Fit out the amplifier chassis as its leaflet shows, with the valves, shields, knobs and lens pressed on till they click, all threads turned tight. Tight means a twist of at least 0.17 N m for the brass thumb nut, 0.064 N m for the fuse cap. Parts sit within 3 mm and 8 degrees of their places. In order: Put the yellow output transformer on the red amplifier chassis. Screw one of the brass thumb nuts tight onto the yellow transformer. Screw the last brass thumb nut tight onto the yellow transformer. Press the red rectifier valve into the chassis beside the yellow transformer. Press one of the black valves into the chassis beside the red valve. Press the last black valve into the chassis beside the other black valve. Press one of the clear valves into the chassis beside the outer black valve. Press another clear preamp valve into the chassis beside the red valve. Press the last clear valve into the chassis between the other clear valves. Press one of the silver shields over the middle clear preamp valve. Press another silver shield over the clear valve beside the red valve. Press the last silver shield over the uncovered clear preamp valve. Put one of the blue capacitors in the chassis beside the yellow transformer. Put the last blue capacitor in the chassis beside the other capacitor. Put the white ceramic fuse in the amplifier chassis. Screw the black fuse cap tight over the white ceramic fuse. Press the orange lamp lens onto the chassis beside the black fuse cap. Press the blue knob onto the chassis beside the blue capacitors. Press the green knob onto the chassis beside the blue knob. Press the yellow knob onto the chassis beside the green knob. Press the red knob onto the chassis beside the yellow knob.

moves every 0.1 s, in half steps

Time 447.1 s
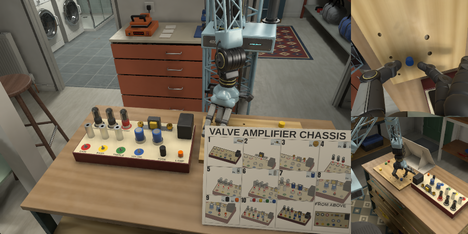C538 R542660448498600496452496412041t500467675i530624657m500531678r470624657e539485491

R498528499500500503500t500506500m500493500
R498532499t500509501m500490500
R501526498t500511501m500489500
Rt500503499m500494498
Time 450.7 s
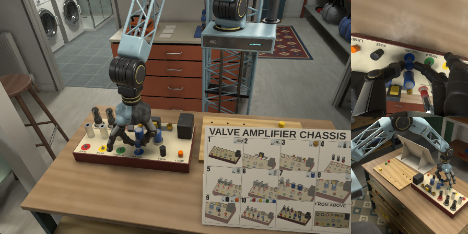C538 R458649410496600501400496498017t500478675i530595676m500519677r470595676e505506488

R503512500e474512510
R504508498
hold
hold
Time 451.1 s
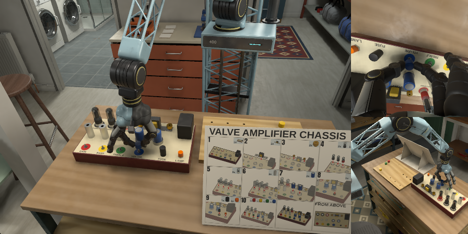C538 R459651410496600500400496498017t500478675i530595676m500519677r470595676e504507488

R503502500
hold
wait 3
R501504498
R501506498499500502500
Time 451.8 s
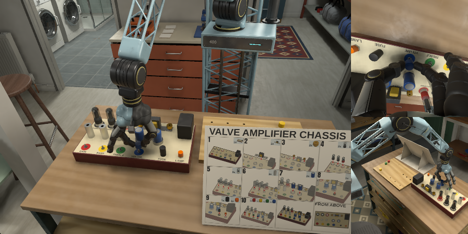C538 R459651410496600500400496498017t500478675i530595676m500519677r470595676e504507488

R500508500
R500508500
R500510500
R501512498
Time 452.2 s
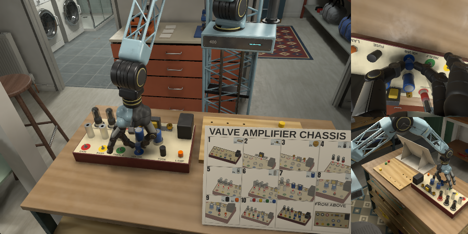C538 R458652410495600500400495498017t500478675i530595676m500519677r470595676e504508488

R501514498
R501514498
R503512500
R503512500499500502500
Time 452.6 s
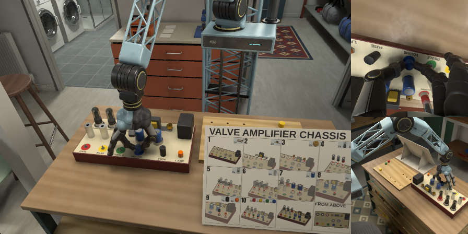C538 R458654410495600500400495498017t500478675i530595676m500519677r470595676e504509487

R503512500
R503512500
R503512500
R503514500
